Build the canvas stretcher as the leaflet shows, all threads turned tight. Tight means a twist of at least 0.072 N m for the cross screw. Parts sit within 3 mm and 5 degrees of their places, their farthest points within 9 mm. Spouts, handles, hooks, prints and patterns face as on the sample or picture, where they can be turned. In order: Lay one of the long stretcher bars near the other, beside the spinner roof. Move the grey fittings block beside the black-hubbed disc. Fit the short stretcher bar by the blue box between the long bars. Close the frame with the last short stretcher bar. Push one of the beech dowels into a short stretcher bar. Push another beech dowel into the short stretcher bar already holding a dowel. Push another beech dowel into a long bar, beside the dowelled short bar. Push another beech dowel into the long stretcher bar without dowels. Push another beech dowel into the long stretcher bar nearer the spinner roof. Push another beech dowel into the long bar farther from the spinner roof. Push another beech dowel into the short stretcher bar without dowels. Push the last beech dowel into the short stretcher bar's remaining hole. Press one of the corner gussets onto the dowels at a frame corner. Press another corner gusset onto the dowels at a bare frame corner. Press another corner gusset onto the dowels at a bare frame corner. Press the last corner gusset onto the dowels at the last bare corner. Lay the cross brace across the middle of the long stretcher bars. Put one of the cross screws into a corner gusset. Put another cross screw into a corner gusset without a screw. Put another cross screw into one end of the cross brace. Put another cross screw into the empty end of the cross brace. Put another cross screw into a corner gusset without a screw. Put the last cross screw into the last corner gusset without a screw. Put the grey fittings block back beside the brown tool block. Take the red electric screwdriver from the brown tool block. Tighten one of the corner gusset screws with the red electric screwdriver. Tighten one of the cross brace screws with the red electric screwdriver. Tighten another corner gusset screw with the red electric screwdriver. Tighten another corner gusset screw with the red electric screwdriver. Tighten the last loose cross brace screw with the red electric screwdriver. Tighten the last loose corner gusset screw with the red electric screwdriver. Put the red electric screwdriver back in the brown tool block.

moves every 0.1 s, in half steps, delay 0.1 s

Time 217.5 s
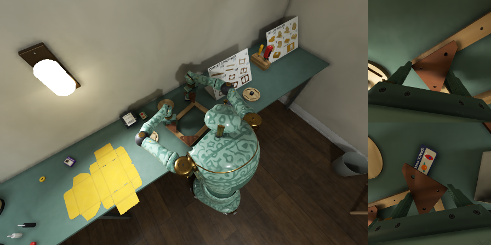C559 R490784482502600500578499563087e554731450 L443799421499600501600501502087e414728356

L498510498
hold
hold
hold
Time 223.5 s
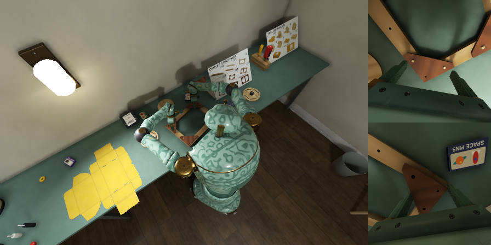C559 R494799471502600500498500600087e563736452 L448794420500600501502501400108e416719358

R500510502
hold
R500506500502500500500
hold
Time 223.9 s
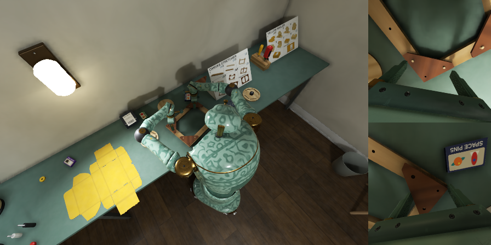C559 R494801472502600500498500600087e563737452 L449794420500600501502501400108e416719358

hold
R500500500500500500500
hold
hold
hold
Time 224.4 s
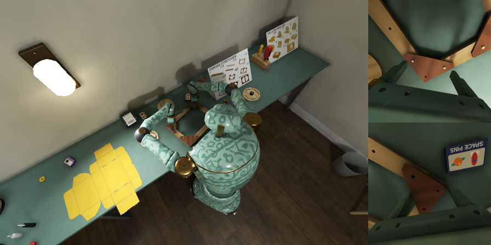C559 R494801472502600500498500600087e563737452 L448794420500600501502501400108e416719358

R500500500500500500521
hold
hold
hold
R502498498
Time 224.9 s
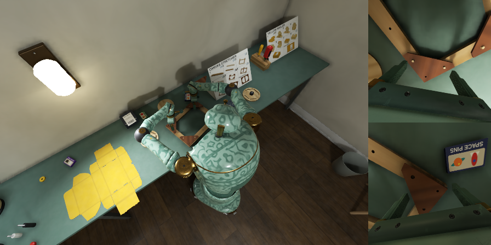C559 R494801472502600500498500600108e562737452 L448794420500600501502501400108e416719358

hold
hold
R502490498502510500500
R501484494502522500500
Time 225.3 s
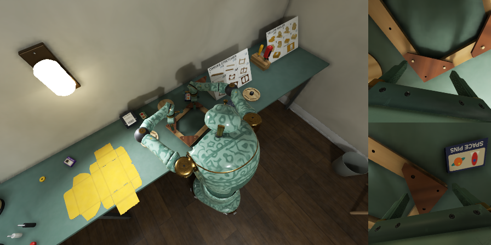C559 R494801472502600500498500600108e563737452 L448794420500600501502501400108e416719358

R501486492502546500500
R500492490500568502500
R500498488500580502500
R502498487500582500500
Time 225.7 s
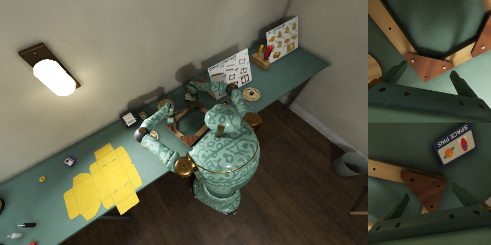C559 R494798471502600501535498594108e563737452 L448794420500600501502501400108e416719358

R502498487500582500500
R499498486500584502500
R499498486500584502500
R502498487498582500500
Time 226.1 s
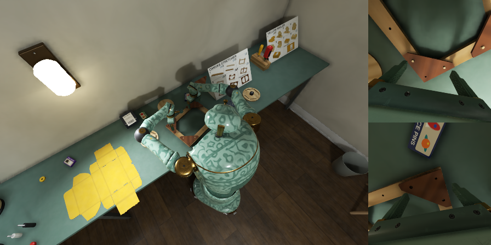C559 R494798468502600501586498551108e564741452 L448794420500600501502501400108e416719358

R502498489498574500500
R502500489500562500500e501520496
R501498494500544500500
R499500496500526500500
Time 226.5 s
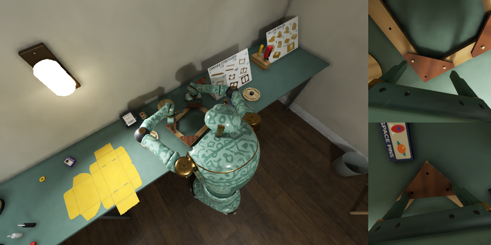C559 R494798466502600500599498511108e565743451 L448794420500600501502501400108e416719358

R500508498500512500500
R502516498
R502518498
R502520500
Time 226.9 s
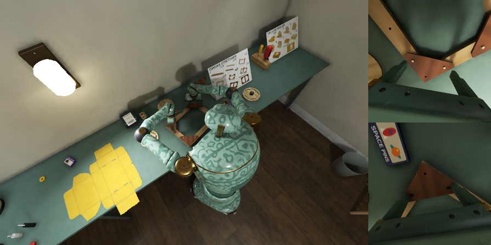C559 R494800466501600500600499503108e564745451 L448794420500600501502501400108e416719358

R504528499500500498500
R504536499
R504540499
R504538499
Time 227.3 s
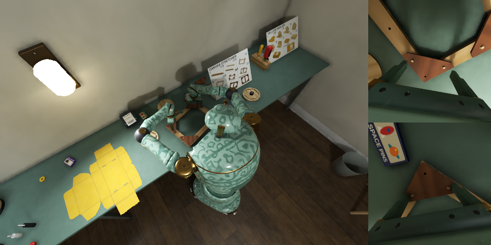C559 R494802466502600500600498502108e564746450 L448794420500600501502501400108e416719358

hold
R504534499
hold
hold
R502516500 L482498491500494500500
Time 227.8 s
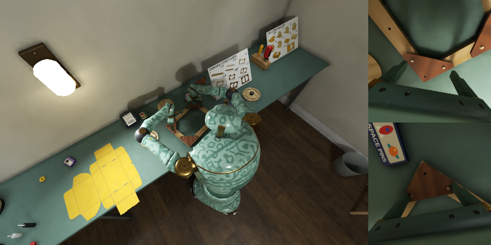C559 R494802466501600500600499502107e564746450 L449794420500600501502501400108e416719358

R502500500 L464494478500484500500
R502490498 L440490460500474500500
R502482498502498500500 L426486448500468500500
R504470497500488500500 L416484440500464500500
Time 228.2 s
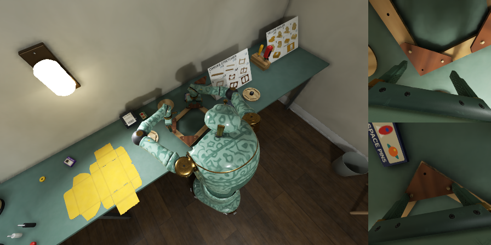C559 R494802466502600500600498502108e565746451 L442793416500600501513501401108e412718352

R513466494500476500500 L416486438500462500500
R538466485500458500500 L416486438498462500500
R564466472500446500500 L414486438498462500500
R585468464500446500500 L414486438498462500500
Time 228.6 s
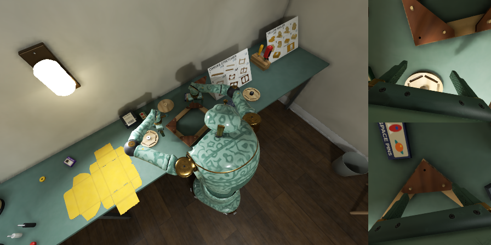C559 R498795464501600500598499519108e569742452 L423790403500600501539501408108e404717335

R594468459500452500500 L414486438500462500500
R598470458500454498500 L414486438500462500500
R598472458498450498500 L414488438498462502500
R598474456498446498500 L414486438498462502500
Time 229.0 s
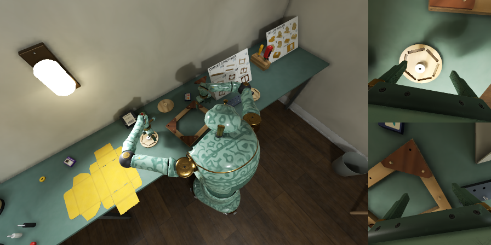C559 R516789456501600501585499553108e588737453 L405787391500600501562501422108e401717319

R598474458498444498500 L414486438500462500500
R585476462500450498500 L414486438500462500500
R570480469500458498500 L414486438498462500500
R549486479500472498500 L412488439498462502500
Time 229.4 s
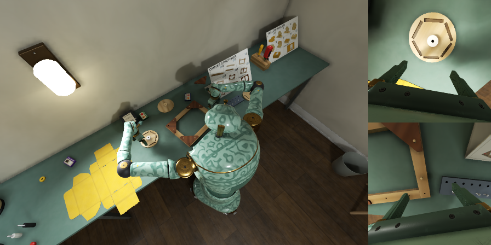C559 R535783447501600500559499581108e607732449 L387784378500600501582501442108e400718307

R530492486498482498500 L414488440498462502500
R513496494 L426488448500466502500
L440490458500474500500
R502500500500500500500 L458492471500482500500
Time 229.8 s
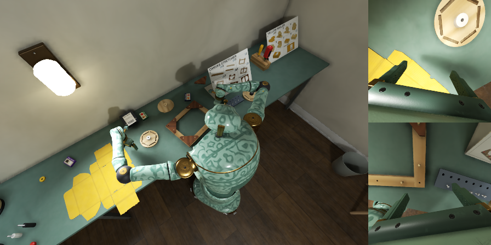C559 R542781444501600500546500589108e614730447 L369782366499600501594501466108e401719300

L474496482498488500500
L488498492
hold
hold
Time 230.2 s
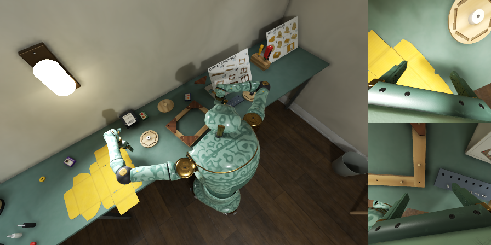C559 R542781444501600500546500589108e614730447 L363781361500600500597500475108e401719300

hold
B501499498
B503495494
L502498500 B506490487
B509484479
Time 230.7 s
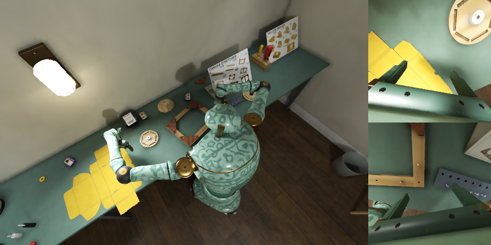C559 R543781445502600500547500588108e615730447 L363781363499600500597501474108e401719302

B512479471
B514474465
B516471460
B519466454
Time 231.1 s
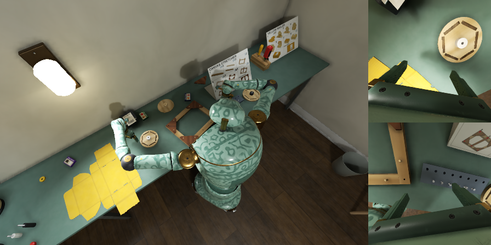C559 R557781453501600499554500584108e629730449 L372781385499600500594501467108e405719321

B521463449
B522460446
B522458444
B523456442
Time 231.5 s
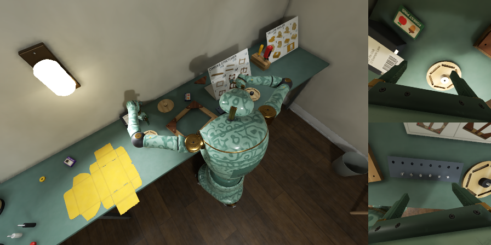C559 R584782465501600499565500576108e655730451 L391781424499600500589500454108e414719355

B523456441
B524455440
B523457442
B522459445
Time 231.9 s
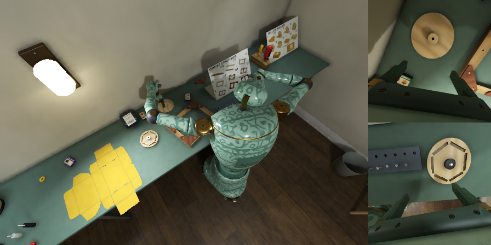C559 R624782474501600499579500562108e694730446 L426781471499600500578500438108e438719404

B521461448
B520464452
B518467456
B516471461
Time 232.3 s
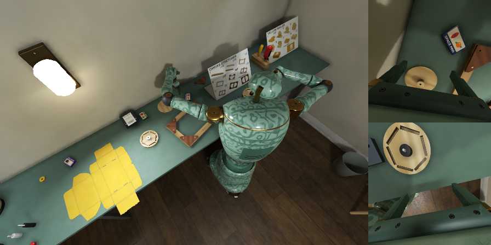C559 R651782476501600499586500551108e713730440 L455781499499600500569501428108e455719427

L500500498502500500500 B513476467
L498500498 B511482474
B508487482
B505492489
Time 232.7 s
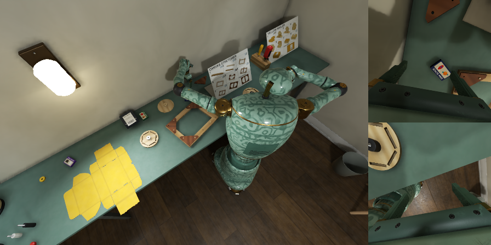C559 R672782475501600499591500542108e730730433 L479781518499600501562501421108e471720445

hold
hold
hold
hold
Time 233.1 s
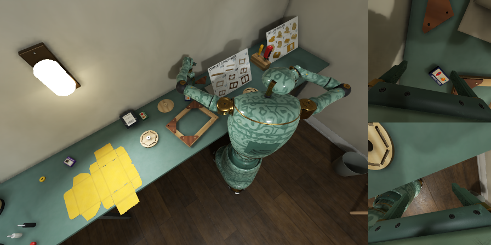C559 R675781474501600499591500540108e733730431 L483781521499600501560501420108e475720449

hold
hold
hold
L514506510
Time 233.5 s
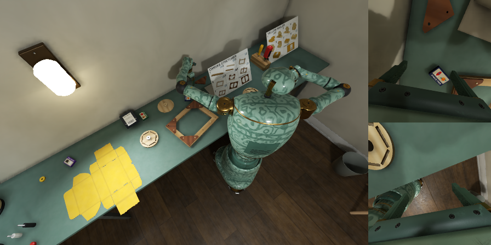C559 R675781474501600499591500540108e733730432 L483781521500600501560501420108e475720449

L533514525502500498500
L552522539503502495500
L564528549505502495500
L571532556503502495500
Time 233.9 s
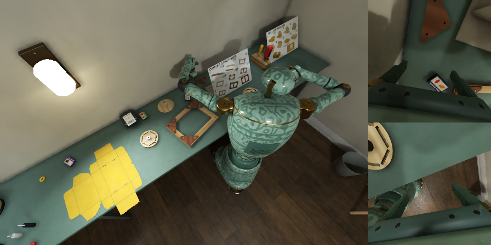C559 R675781474501600499591500540108e733730432 L491784527502600502559501420108e478720453

L576534559503500495500
L576538559505502495500
L571540554505502495500
L554544541505502495500
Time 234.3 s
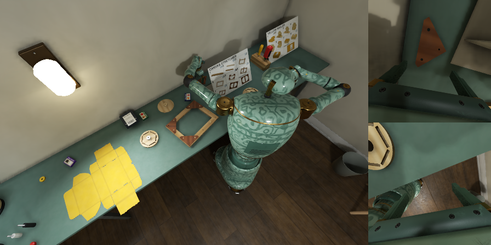C559 R675781474501600499591500540108e733730432 L507792539505600504559501419108e487723465

L533546526505502495500
L514538512505500495500
L505524503
L500510500502500500500
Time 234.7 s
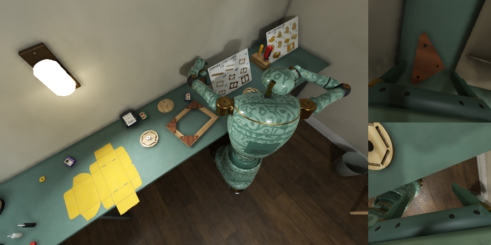C559 R675781474501600499591500540108e733730432 L513801544508599507558501419108e494729471

hold
hold
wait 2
L504510501500502500500
L509520503500504500500
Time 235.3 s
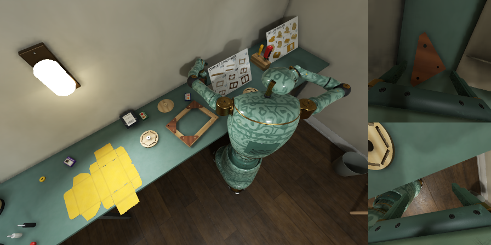C559 R675781474501600499591500540108e733730432 L513802544508599507558501419108e494730471

L508524501
L504516499
L500508498
hold
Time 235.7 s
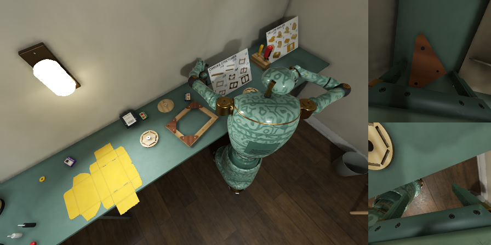C559 R675781474501600499591500540108e733730432 L514806544508599507556501417108e495732472

hold
L500498500500500500460
L500498500500500500460
L500498500500500500460
L500498498500500500490
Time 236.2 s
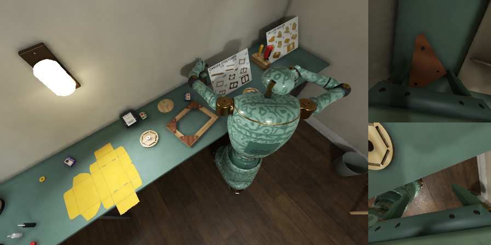C559 R675781474501600499591500540108e733730432 L514806544508599507557501418087e495732472

L500498498500500500490
L500498500500500500490
L500500500
hold
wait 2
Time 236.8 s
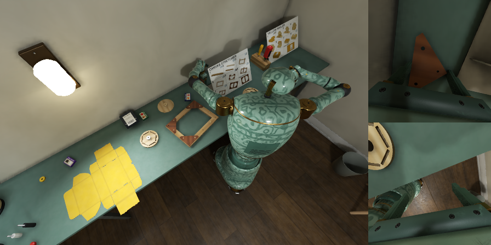C559 R675781474501600499591500540108e733730432 L514806544508599507556501417087e495732472

hold
L500478498
L495456495
L480436481499498504500
L461432464495496507500
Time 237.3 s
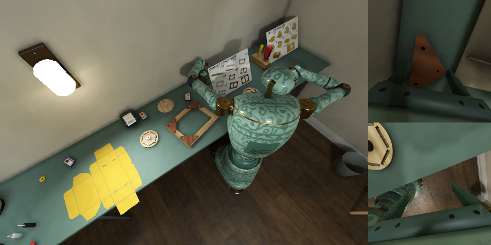C559 R675782474501600499591500540108e733730432 L513801544508599507557501418087e494730471

L440442448495496507500
L426456438495496505500
L421466433495496505500
L423470433495498505500
